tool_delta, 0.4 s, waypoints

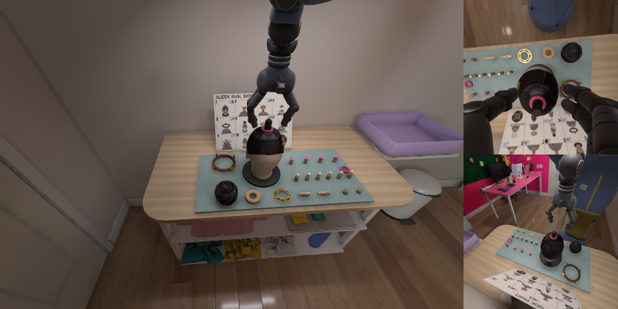R 129 328 548, 0 100 1, -100 0 8, 79, tips 0 -52 177, 15 50 178, -15 50 178. Base. Camera 657, 0 66 75, 100 0 0

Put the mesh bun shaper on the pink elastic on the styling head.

R599504595501501550501t500499500i500501500m500501500 B500500500
